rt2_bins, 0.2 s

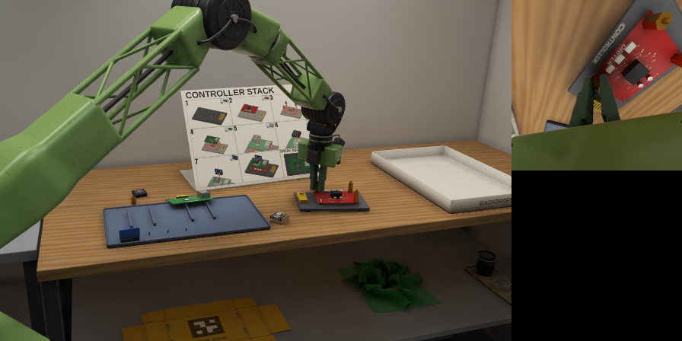R 1027 -153 844, 0 1 -100, 2 -100 -1, 12. Base. Camera -244 -797 1402, 78 52 -33, 56 -83 2

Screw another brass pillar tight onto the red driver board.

0 128 128 128 127 127 125 239 128 128 128
